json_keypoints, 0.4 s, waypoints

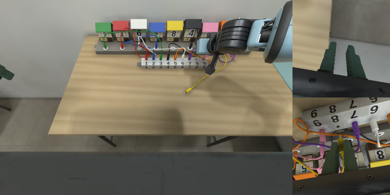R 649 -237 78, 64 -1 -77, 1 100 -1, 10. L 432 393 185, 8 0 -100, 8 100 0, 20. Base. Head 0 60. Camera 212 0 445, 50 0 -87, 0 -100 0
{"right": {"points": [572.2, -235.5, 169.7, 649.2, -251.7, 77.9, 649.3, -221.9, 77.6]}, "left": {"points": [423.1, 393.3, 305.0, 433.9, 412.6, 185.4, 430.8, 373.0, 185.4]}, "base": [0.0, 0.0, 0.000], "head": [0.001, 1.052]}

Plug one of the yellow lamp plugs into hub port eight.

{"right": {"points": [574.8, -237.4, 152.7, 651.7, -248.7, 60.7, 651.8, -228.7, 60.5]}, "left": {"points": [423.4, 393.1, 305.0, 434.2, 412.3, 185.4, 431.1, 372.7, 185.3]}, "base": [0.1, -0.1, 0.000], "head": [-0.002, 1.051]}
